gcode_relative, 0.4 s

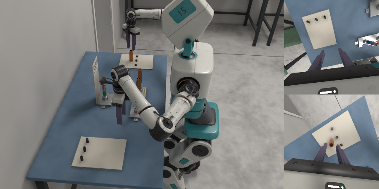R 481 -462 964, 0 0 -100, -84 55 0, 40. L 352 368 1047, 0 0 -100, 0 -100 0, 61. Base. Camera 78 1370 2008, 13 -77 -62, -98 -18 1

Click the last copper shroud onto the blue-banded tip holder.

T1 G91 G1 X1.4 Y0.6 Z-18.5
